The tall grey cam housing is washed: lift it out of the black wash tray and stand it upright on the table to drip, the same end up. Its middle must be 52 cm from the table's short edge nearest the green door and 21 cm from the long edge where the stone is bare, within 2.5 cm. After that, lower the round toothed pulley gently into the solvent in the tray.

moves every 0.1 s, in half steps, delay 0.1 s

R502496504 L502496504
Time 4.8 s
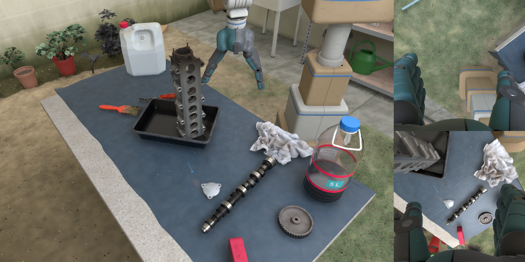C542 R525631461500600501600500494156t500404681i543593684m514593684r486593684l457593684e518588540 L708660400500600500400500506156t500597680i543407683m514407683r486407683l457407683e720602483

R493492505497498498500t500506500i500494500m500494500r500494500l500494500
R479486507492494491500t500511500i500489500m500489500r500489500l500489500
R460480512486490486500t500511500i500489500m500489500r500489500l500489500
R444472516481486479500t500510499i500489500m500489500r500489500l500489500
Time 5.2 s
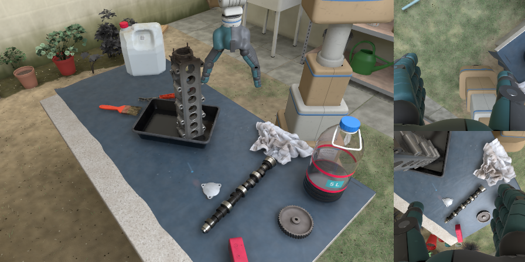C542 R520629462506600496600493499145t500413682i543583684m514583684r486583684l457583684e513581547 L708660400500600500400500506156t500597680i543407683m514407683r486407683l457407683e720602483

R437466519477484477500t500509499i500490500m500490500r500490500l500490500
R437464519475484477500t500508499i500496500m500496500r500496500l500496500
R441466520473486479500t500503499i500497499m500497499r500497499l500497499
R444464522472488480500t500503499i500498499m500498499r500498499l500498499
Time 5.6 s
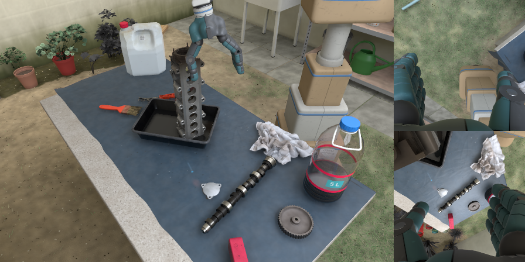C542 R506623465525595480596477513128t500422681i543575684m514575684r486575684l457575684e507559560 L708660400500600500400500505156t500597680i543407683m514407683r486407683l457407683e720602483

R449466526474488482500t500505501i500498500m500498500r500498500l500498500
R453466527475488483500t500502500i500499500m500499500r500499500l500499500
R458468530472490483500
R460470535472490483500
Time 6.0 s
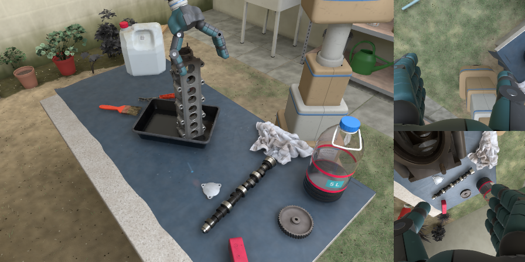C542 R495616469540585465591468527124t500424681i543573684m514573684r486573684l457573684e506546567 L708660400500600500400500505156t500597680i543407683m514407683r486407683l457407683e720601483

R464472543471490485500
R469474549470492484500
R472476557468492485500
R477480561466494485500
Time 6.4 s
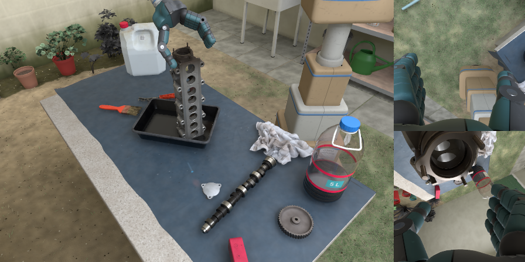C542 R486611478551570450585466540124t500424681i543573684m514573684r486573684l457573684e507542571 L708660400500600500400500505156t500597680i543407683m514407683r486407683l457407683e720601483

R480486563464496487500
R483492563465498490500
R485498564463500491500
R486504566462502493500
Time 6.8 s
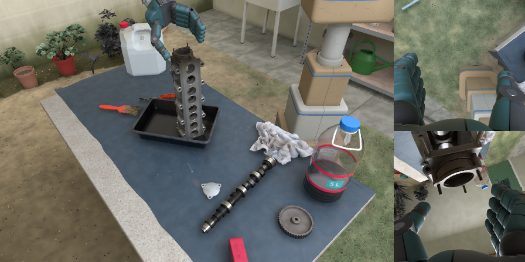C542 R479610491556550434583472549124t500424681i543573684m514573684r486573684l457573684e507546577 L708660400500600500400500505156t500597680i543407683m514407683r486407683l457407683e720601483

R486508566463504496500
R486510563463506496500
R487512558463506499500
R488514554464508500500
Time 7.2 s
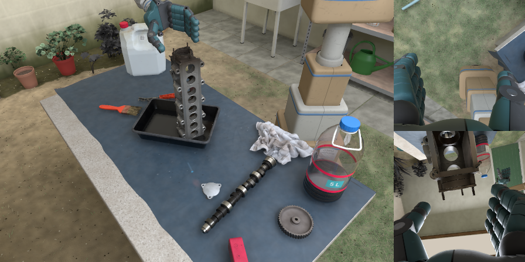C542 R474613504554529421584485552124t500424681i543573684m514573684r486573684l457573684e509559586 L708660400500600500400500505156t500597680i543407683m514407683r486407683l457407683e720601483

R489512553464510500500
R490512551464510500500
R494510543469510501500
R497508533476508501500
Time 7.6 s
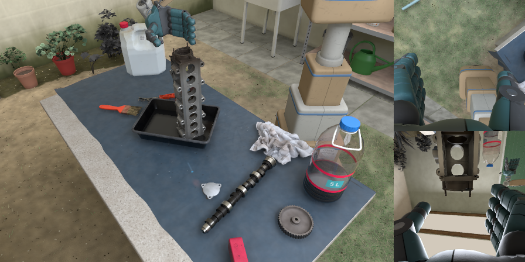C542 R471616514547508412588498547124t500424681i543573684m514573684r486573684l457573684e512573589 L708660400500600500400500505156t500597680i543407683m514407683r486407683l457407683e720601483

R501500521484504500500
hold
hold
hold
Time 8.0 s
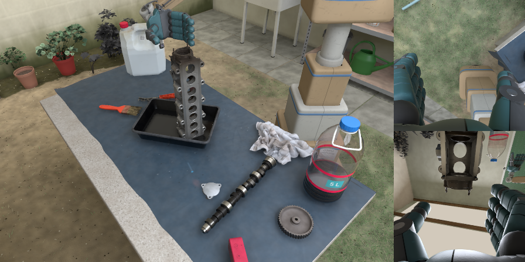C542 R470617516546501411589502546124t500424681i543573684m514573684r486573684l457573684e513578588 L708660400500600500400500505156t500597680i543407683m514407683r486407683l457407683e720601482

hold
R505498504 L502500504
R503508502e500518490 L502510504e494506495
R504520501e499530492 L502522504e494520495
R504530501e499542492 L502534504e494532495
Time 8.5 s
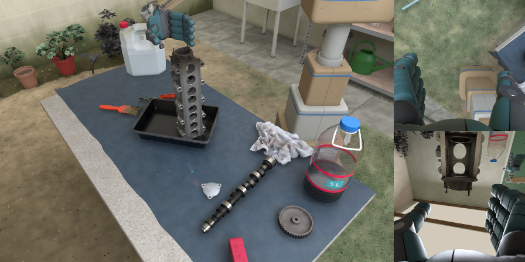C542 R470619516546502411589502546124t500424681i543573684m514573684r486573684l457573684e513581588 L708662400500600500400500506156t500597680i543407683m514407683r486407683l457407683e720604483

R506540502e500552487 L503542502e494536495
R506550502e502562481 L503552502e494538495
R505546504e501558483 L503550502e494538495
R503538502e500550490 L502540501e494538495
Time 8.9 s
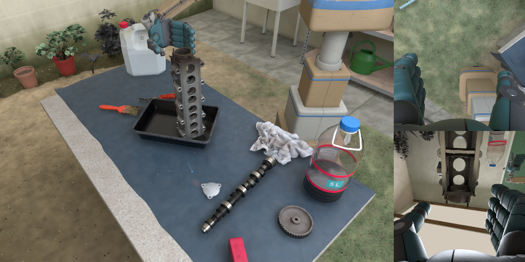C542 R470629516546502411589502546124t500424681i543573684m514573684r486573684l457573684e514592587 L708673400500600500400500505156t500597680i543407683m514407683r486407683l457407683e720614483

R506538502e500548490 L503538502e494538495
R506540502e500548490 L502540504e495538496
R506538502e500548490 L502540504e494538495
R504536501e499546492 L500538503e495536493
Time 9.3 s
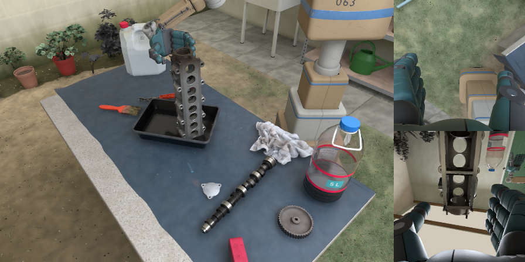C542 R471638516546502411589502546124t500424681i543573684m514573684r486573684l457573684e514599586 L708681400500600500400500505156t500597680i543407683m514407683r486407683l457407683e720621483

R503538502e500548490 L503540502e495538493
R503538502e500548490 L503542502e497538495
R506538502e499548492 L503540502e497538495
R506536502e499546492 L500538503e497538495
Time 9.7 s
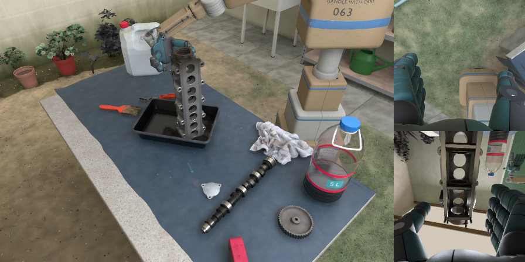C542 R470649516546502411589502546124t500424681i543573684m514573684r486573684l457573684e514611586 L708692400500600500400500506156t500597680i543407683m514407683r486407683l457407683e720634483

R505536504e499546492 L500536503e497538495
R503532502e499542494 L500534503e497538495
R504524501e497534500 L503528502e498538493
R504512501e498522499 L503514502e497520495
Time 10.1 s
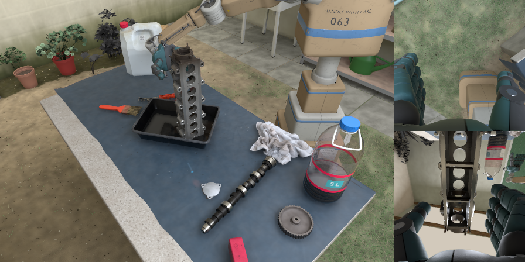C542 R470657516546502411589502546124t500424681i543573684m514573684r486573684l457573684e513617586 L708700400500600500400500506156t500597680i543407683m514407683r486407683l457407683e720641482

hold
hold
R506496502
hold
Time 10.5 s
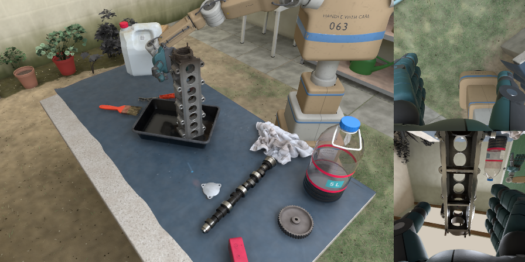C542 R470658516546502411589502546124t500424681i543573684m514573684r486573684l457573684e513619587 L708702400500600500400500505156t500597680i543407683m514407683r486407683l457407683e720645482

hold
R512500489
R520504475
R530506460
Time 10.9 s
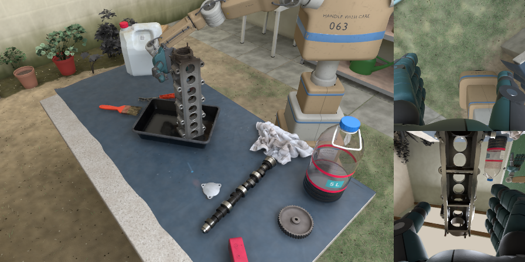C542 R471659514546502411589502546124t500424681i543573684m514573684r486573684l457573684e513619588 L708702401500600500400500505156t500597680i543407683m514407683r486407683l457407683e720645482

R533506449
R532502446
R531498451
R529496454
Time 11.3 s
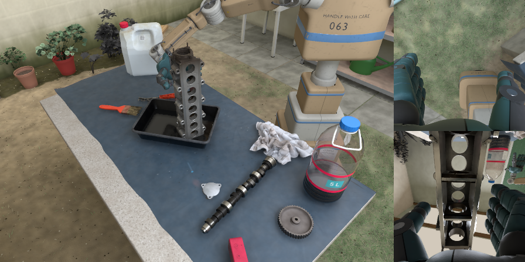C542 R477661504546501411589502546124t500424681i543573684m514573684r486573684l457573684e513618589 L708702400500600500400500505156t500597680i543407683m514407683r486407683l457407683e720645482

R527494460
R521494471
R514496483
R508496493
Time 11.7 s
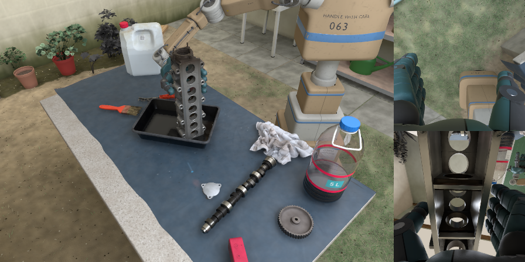C542 R482661495546501411589502546124t500424681i543573684m514573684r486573684l457573684e513616589 L708702400500600500400500506156t500597680i543407683m514407683r486407683l457407683e720645482

hold
hold
Rt500502500i500497500m500497500r500497500l500497500
Rt500508500i500492500m500492500r500492500l500492500
Rt500511500i500488500m500488500r500488500l500488500
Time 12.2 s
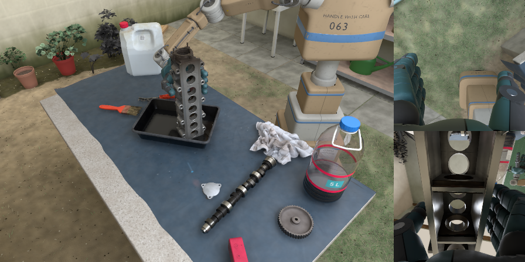C542 R482661494546502411589502546122t500425681i543572683m514572683r486572683l457572683e513616589 L708702401500600500400500505156t500597680i543407683m514407683r486407683l457407683e720645482

Rt500511500i500488500m500488500r500488500l500488500
Rt500511500i500488500m500488500r500488500l500488500
Rt500511500i500502500m500488500r500488500l500488500
Rt500498500m500488500r500488500l500488500
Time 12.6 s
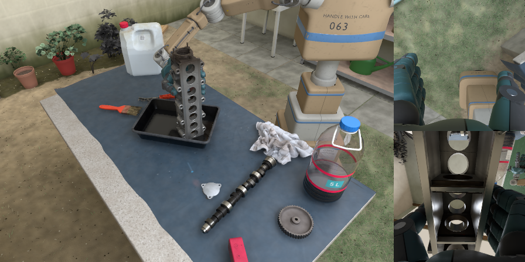C542 R483661494546502411589501546102t500434680i543561683m514561683r486561683l457561683e513616589 L708702401500600500400500505156t500597680i543407683m514407683r486407683l457407683e720645482

R502496501t500509500i500497500m500497500r500497500l500497500
Rt500519500i500493500m500493500r500493500l500493500
Rt500529499i500491500m500490500r500491500l500491500
Ri500490500r500490500l500490500
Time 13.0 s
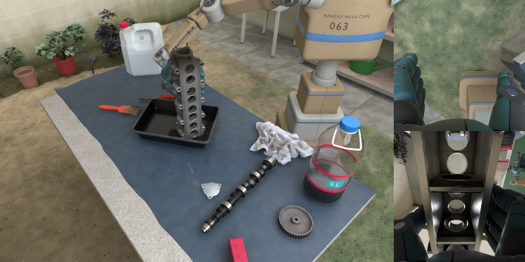C542 R482661494546502411589501546098t500435680i543559684m514559684r486559684l457559684e513616589 L708702401500600500400500505156t500597680i543407683m514407683r486407683l457407683e720645482

R505490504t500527499i500487500m500488500r500487500l500487500
R505482504
R505464504
R508444503
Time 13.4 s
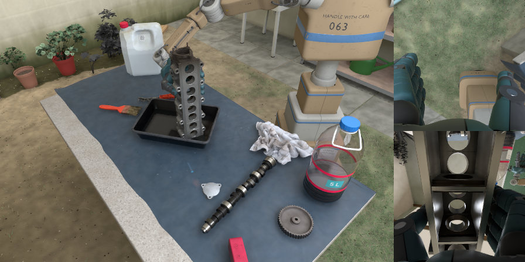C542 R482661494546502411589501546096t500438680i543560684m514560684r486560684l457560684e512613590 L708702400500600500400500506156t500597680i543407683m514407683r486407683l457407683e720645482

R509432502 L505496504
R510430500499500502500
R507450501
hold
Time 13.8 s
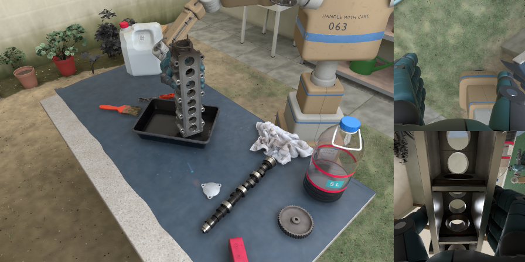C542 R482650494545503411589501545095t500439680i543560684m514560684r486560684l457560684e510599590 L708702400500600500400500506156t500597680i543407683m514407683r486407683l457407683e721645483

hold
hold
R503468502
R503450500
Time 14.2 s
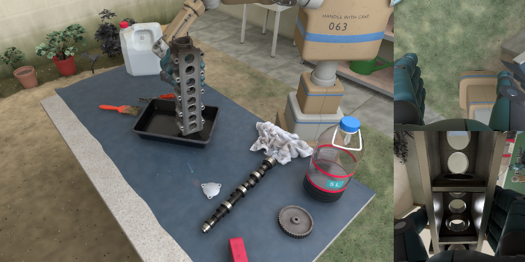C542 R482650494545502411589501545095t500439680i543560684m514560684r486560684l457560684e510598590 L708702400500600500400500506156t500597680i543407683m514407683r486407683l457407683e721645483

R494430485497500500500
R478422467497502500500
R458438446497506500500
R445464434497510500500
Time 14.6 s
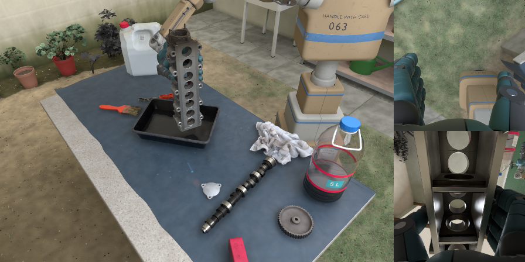C542 R479640490545502411589501545095t500439680i543560684m514560684r486560684l457560684e509591586 L708702400500600500400500506156t500597680i543407683m514407683r486407683l457407683e721645483

R442482426497514500500
R444486420496518499500
R453488414496520499500
R461488411497522500500
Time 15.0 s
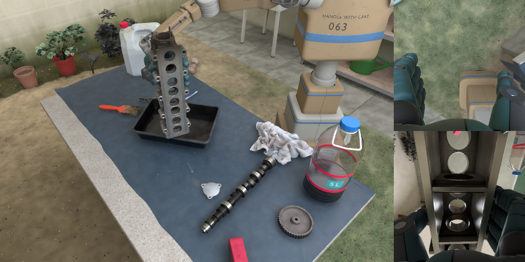C542 R464638471536501407593501536095t500439680i543560684m514560684r486560684l457560684e508610573 L707702400501600500400501506156t500597680i543407683m514407683r486407683l457407683e721645483

R471486405499524502500
R479486404500528500500
R489486402498530499500
R497486401497530500500
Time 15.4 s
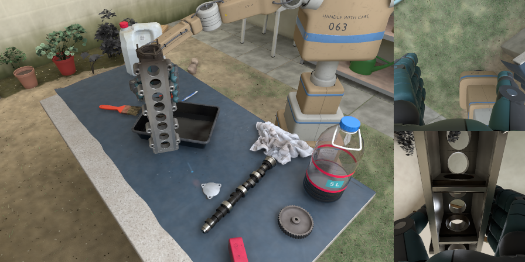C542 R457640449519501402598501519095t500439680i543560684m514560684r486560684l457560684e509617563 L708702400500600500400500506156t500597680i543407683m514407683r486407683l457407683e721645483

R507488401499532502500
R514492402499534502500
R519504408499532502500
R522514415499530502500
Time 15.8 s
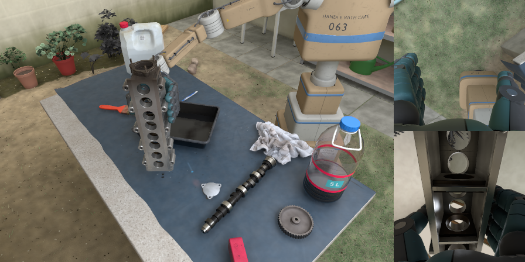C542 R456642427496501400600501496095t500439680i543560684m514560684r486560684l457560684e512625556 L708702400500600500400500506156t500597680i543407683m514407683r486407683l457407683e721646483

R521526432499524502500
R519530454499518502500
R514530476500512503500
R513524490
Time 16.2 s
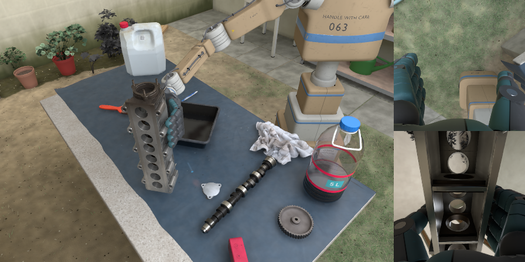C542 R458652413479501402598501479095t500439680i543560684m514560684r486560684l457560684e518635546 L708702400500600500400500506156t500597680i543407683m514407683r486407683l457407683e721646483

R511512499
R512504502499500502500
R509494502
hold
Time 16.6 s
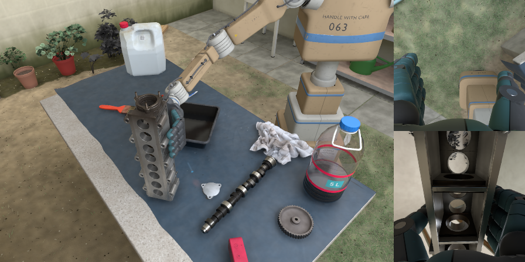C542 R458659412478501403597501478095t500439680i543560684m514560684r486560684l457560684e521638544 L708702400500600500400500506156t500597680i543407683m514407683r486407683l457407683e721646483

hold
hold
R508482506
R508486509
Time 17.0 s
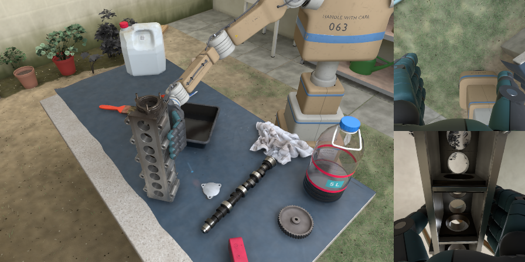C542 R459659411478501403597501478095t500439680i543560684m514560684r486560684l457560684e521638544 L708702400500600500400500506156t500597680i543407683m514407683r486407683l457407683e721646483

R508490509
R507494508
R507496508
R506496505
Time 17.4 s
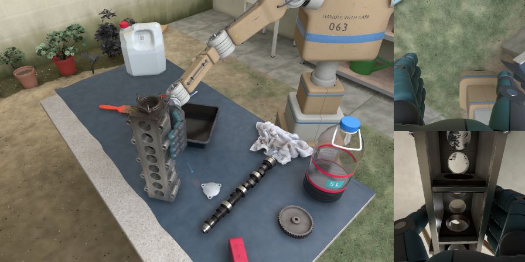C542 R459661412478501403597501478095t500439680i543560684m514560684r486560684l457560684e521639544 L708702400500600500400500506156t500597680i543407683m514407683r486407683l457407683e721646483

R506494505
R506494505
R506494505
R506496505
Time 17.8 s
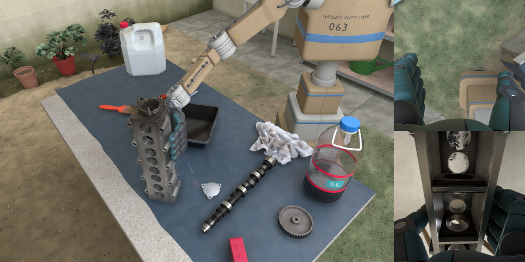C542 R459662412478500402598501478095t500439680i543560684m514560684r486560684l457560684e522640543 L708702400500600500400500506156t500597680i543407683m514407683r486407683l457407683e721646483

R503502505
R502506507
R505488507
hold
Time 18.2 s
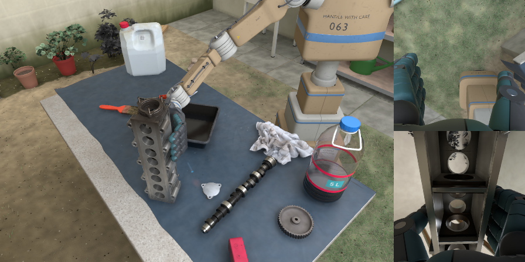C542 R459663412478500402598501478095t500439680i543560684m514560684r486560684l457560684e522640542 L708702400500600500400500506156t500597680i543407683m514407683r486407683l457407683e721645483

L502496504
hold
hold
hold
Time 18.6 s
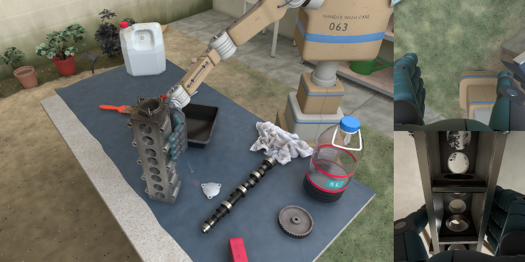C542 R459663412478501403597501478095t500439680i543560684m514560684r486560684l457560684e522640543 L708702400500600500400500506156t500597680i543407683m514407683r486407683l457407683e721646483

R502492507
R502504507t500518500i500490500m500490500r500490500l500490500
Rt500506500i500497500m500497500r500497500l500497500 L502496504
Rt500499500i500501500m500501500r500501500l500501500
